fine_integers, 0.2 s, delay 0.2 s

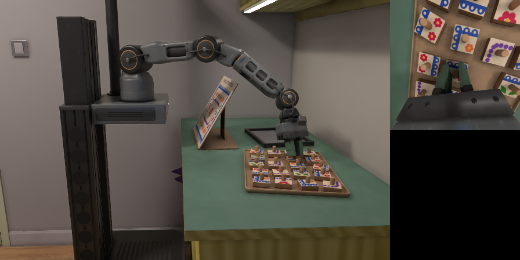R 635 -302 45, 10 -39 -92, -97 -25 0, 18. Base. Camera 247 -1405 406, 4 97 -24, 100 -4 0
63464,-30161,4536,22517,-17450,4706,1802,0,0,0

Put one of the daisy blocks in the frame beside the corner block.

63468,-30163,4541,22516,-17456,4708,0,12,0,5
